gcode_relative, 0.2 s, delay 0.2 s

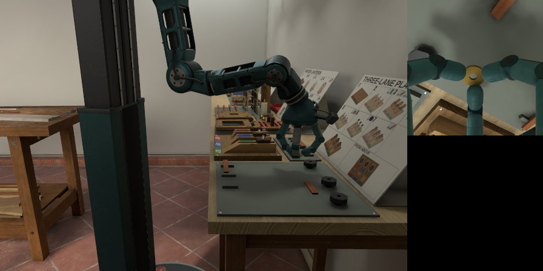R 449 -47 56, 1 0 -100, -95 -31 0, 20, tips 0 -20 137, 15 8 136, -15 9 136. Base. Camera 356 -823 321, -21 94 -26, 98 21 -1

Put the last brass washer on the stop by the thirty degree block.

G91 G1 X-23.8 Y40.3 Z6.4 A0.2 B-0.4 C5.8 S5.0
